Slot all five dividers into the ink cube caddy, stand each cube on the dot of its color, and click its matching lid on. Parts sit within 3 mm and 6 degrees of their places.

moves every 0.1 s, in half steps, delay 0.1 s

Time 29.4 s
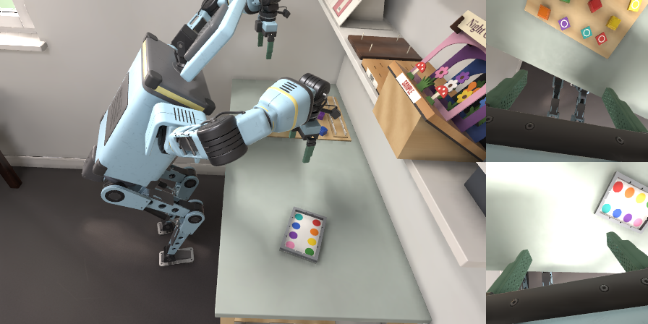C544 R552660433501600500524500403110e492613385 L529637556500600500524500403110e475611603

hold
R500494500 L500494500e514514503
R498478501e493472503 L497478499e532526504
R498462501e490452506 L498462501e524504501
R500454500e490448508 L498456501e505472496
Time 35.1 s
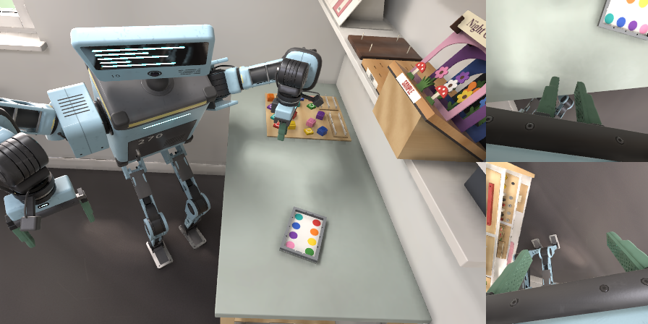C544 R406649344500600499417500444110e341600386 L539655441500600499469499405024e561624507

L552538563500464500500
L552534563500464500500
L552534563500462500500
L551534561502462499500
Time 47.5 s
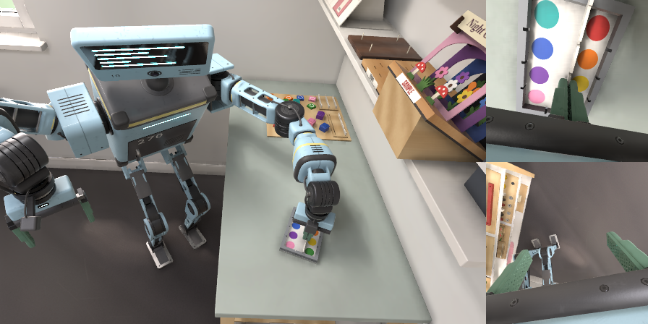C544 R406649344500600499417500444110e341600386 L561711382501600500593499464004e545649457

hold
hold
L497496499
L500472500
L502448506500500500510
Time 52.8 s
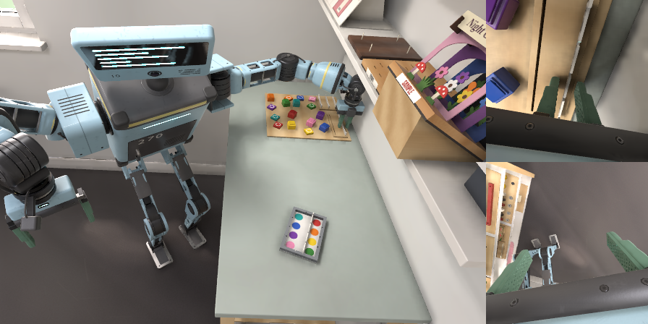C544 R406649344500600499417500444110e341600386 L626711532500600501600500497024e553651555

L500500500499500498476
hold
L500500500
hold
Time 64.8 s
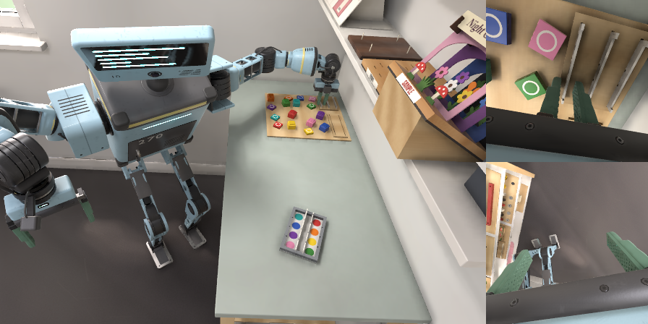C544 R406649344500600499417500444110e341600386 L609710576500600500600500497012e532655579

hold
L500494500
L500466500
L497442493
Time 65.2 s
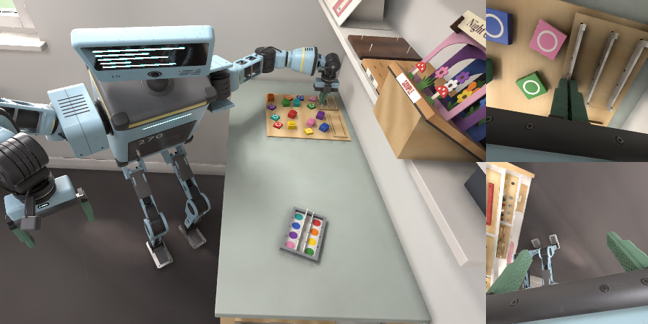C544 R406649344500600499417499444110e341600386 L609709577500600500600500497002e532655579

L487448458500512500500e493494505
L476466419500524500500e488502507
L470480400500528500500e492504506
L468488396500528500500e502504499
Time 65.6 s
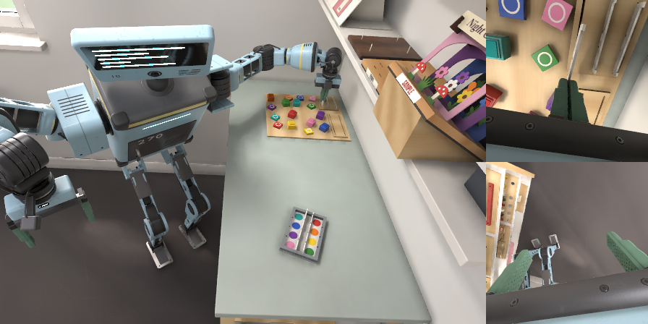C544 R406649344500600499417499444110e341600386 L605699565501600501599499485002e531654580

L468492396500530500500e507502497
L468496396499530503500e513500488
L469496394498530501500e520496485
L469498392500530500500e525498481
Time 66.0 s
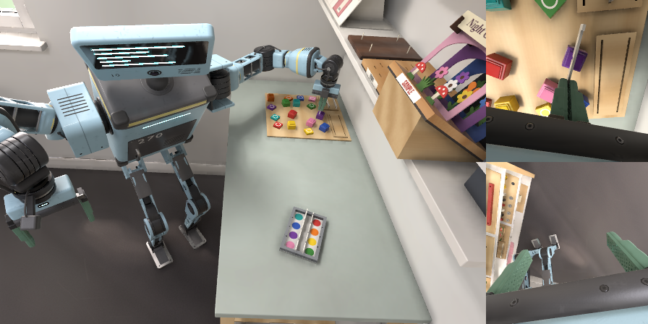C544 R406649344500600499417499444110e341599386 L598697542501600501593500464002e532654579

L467496394500528500500e531496474
L467498394498530501500e535496470
L468498396498530501500e538494465
L470498396500530500500e542492459
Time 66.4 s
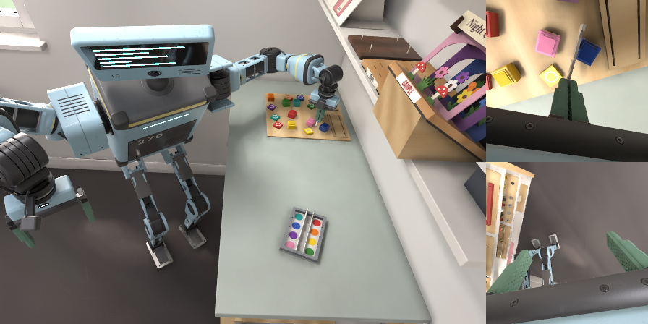C544 R406649344500600499417499444110e341600386 L591696518501600500582499443002e538653574

L468500396500530500500e545492451
L467500394500530500500
L468498396500528500500
L470498396498528501500
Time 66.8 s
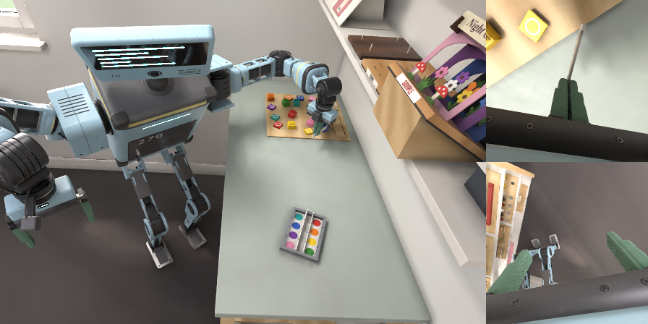C544 R406649344500600499417499444110e341600386 L585696495501600501568500426002e548652564

L468500396498528501500
L468502396500530500500
L467502394500530500500
L467500394500530500500
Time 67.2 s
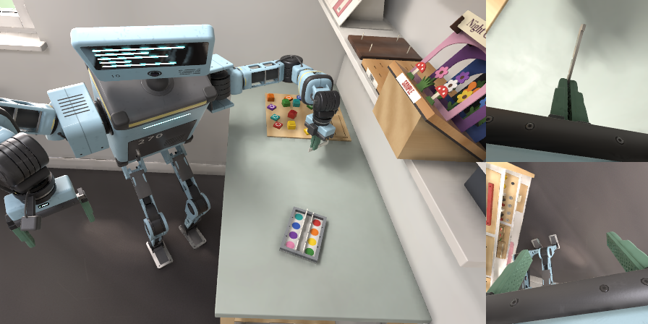C544 R406649344500600499417499444110e341600386 L578696472501600500550500413002e557649548

L467500394500530500500e529488408
L467502394498528501500e524486406
L467502394498528501500
L468502396500530500500
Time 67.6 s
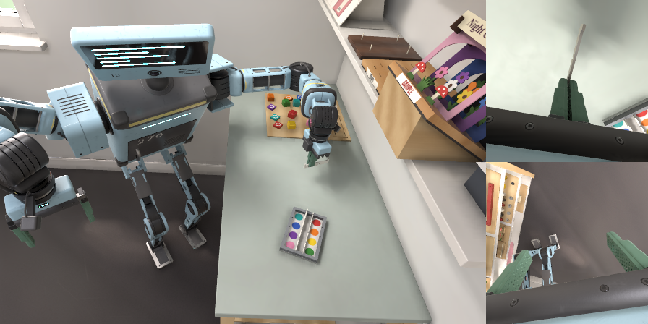C544 R406649344500600499417499444110e341599386 L571697449500600500529500404002e564647528

L468500396500530500500
L468504396500528500500
L468506396497528499500
L468504396497530499500e483494401
